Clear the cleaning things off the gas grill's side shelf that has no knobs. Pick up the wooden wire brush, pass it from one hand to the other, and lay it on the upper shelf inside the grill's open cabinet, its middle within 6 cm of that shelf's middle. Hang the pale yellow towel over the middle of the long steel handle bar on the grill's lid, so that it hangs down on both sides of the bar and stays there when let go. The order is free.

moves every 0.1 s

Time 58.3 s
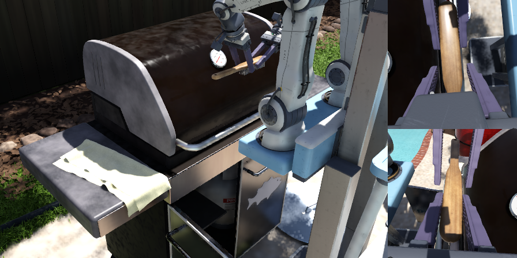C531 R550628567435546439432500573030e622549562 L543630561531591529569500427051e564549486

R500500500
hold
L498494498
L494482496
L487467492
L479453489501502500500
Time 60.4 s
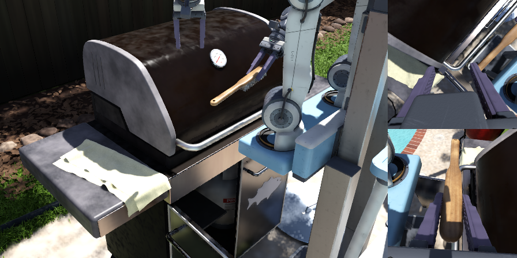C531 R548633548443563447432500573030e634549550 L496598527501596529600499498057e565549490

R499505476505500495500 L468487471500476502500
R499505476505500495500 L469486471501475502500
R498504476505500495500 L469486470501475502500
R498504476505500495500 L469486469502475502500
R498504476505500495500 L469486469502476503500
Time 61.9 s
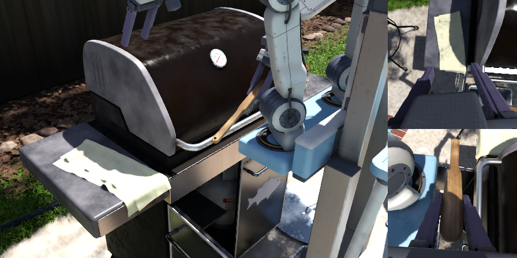C531 R545638522459583462432500573030e635549555 L460582493467591526561500579060e549550489

hold
hold
R500500500
R500501500 L501501500
R500504500e500505500 L500504500e499505500
R500508500e500509500 L500509500e499509500
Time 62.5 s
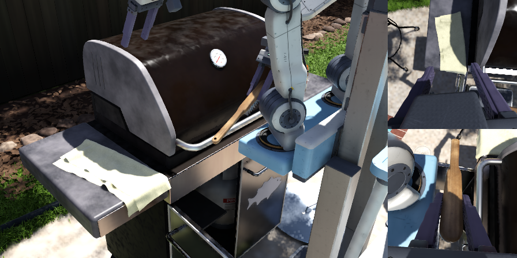C531 R545639522459583462432500573030e635549555 L460583493466590526561500579060e549550489

R500513500e501514500 L500513500e499514500
R500516500e501518500 L500517501e499518500
R500520500e501522500 L500521500e499522500
R500525500e500525500 L500525500e500525500
R500528500e499526500 L500528500e500526500
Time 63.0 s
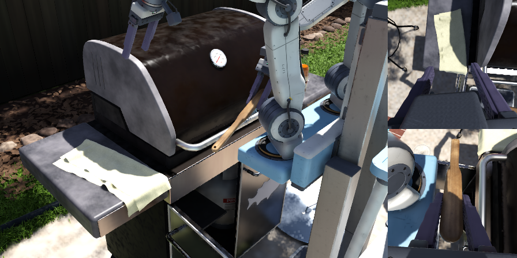C531 R545647522459583462432500573030e635557555 L460591493466590526561500579060e549557489

R500532500e497526499 L501532500e502526500
R500531500e498526500 L500531500e501526500
R500529500e498527500 L500530500e501527500
R500527500e500527500 L500527500e499527500
R500527500e500527500 L500528500e500527500
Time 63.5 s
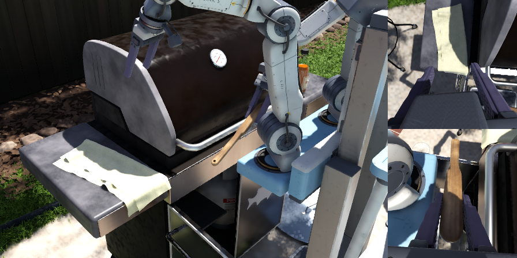C531 R545660522459583462432500573030e634568555 L460604493466590526561500579060e550569489

R500526500e501527500 L500526500e499527500
R500526500e501527500 L500526500e499527500
R501526500e501527500 L500526500e499527500
R500526500e501527500 L501526500e499527500
R500527500e500527500 L500527500e500527500
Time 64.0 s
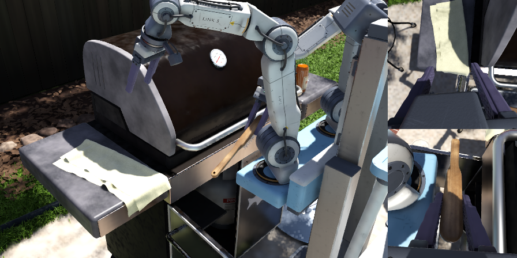C531 R545671522459583462432500573030e634579555 L460615493466590526561500579060e550580489

R500526500e501527500 L500527500e500527500
R500527500e500527500 L500528500e500527500
R500526500e501527500 L500527500e500527500
R500526500e501527500 L501526500e499527500
R500527500e500527500 L500527500e500527500
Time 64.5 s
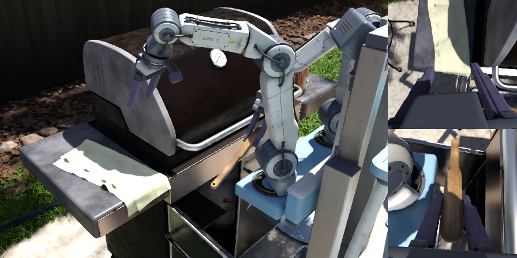C531 R545682522459583462432500573030e634591555 L460626493466590526561500579060e550591489

R500527500e500527500 L500527500e500527500
R500526500e500527500 L500527500e499527500
R501525500e501527500 L500526500e499527500
R501527500e500527500 L500527500e500527500
R500527500e500527500 L500527500e500527500
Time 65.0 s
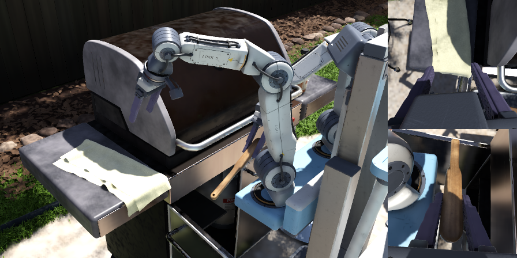C531 R545694522459583462432500573030e634602555 L460638493466590526561500579060e550603489

R500527500e500527500 L500527500e500527500
R500527500e500527500 L501527500e500527500
R500526500e501527500 L501526500e499527500
R500527500e500527500 L500527500e500527500
R500525500e501527500 L500526500e499527500
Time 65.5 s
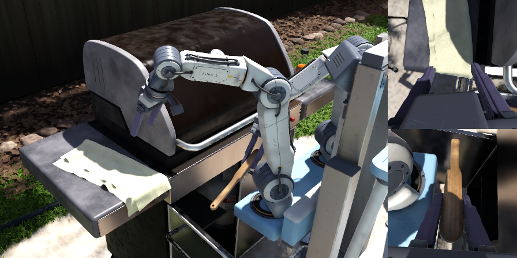C531 R545705522459583462432500573030e634613555 L460649493466590526561500579060e550614489

R500526500e501527500 L500527500e499527500
R500526500e501527500 L500527500e499527500
R500526500e501527500 L500527500e499527500
R500527500e500527500 L500527500e500527500
R500526500e501527500 L500526500e499527500
